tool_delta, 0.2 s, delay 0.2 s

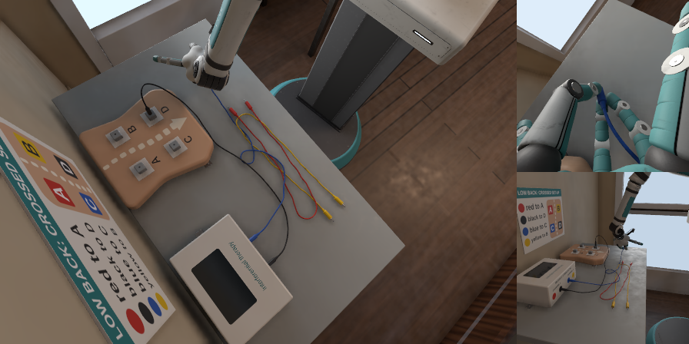R -116 753 583, -26 70 66, 26 72 -65, 10, tips 0 -16 148, 113 -37 129, 7 8 147, -8 8 149, -112 -36 129. Base. Camera 804, 11 95 28, 99 -11 0

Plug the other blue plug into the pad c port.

R500500500500500500496t500500499i499500501m498498498r501498499l500500500 B500500500
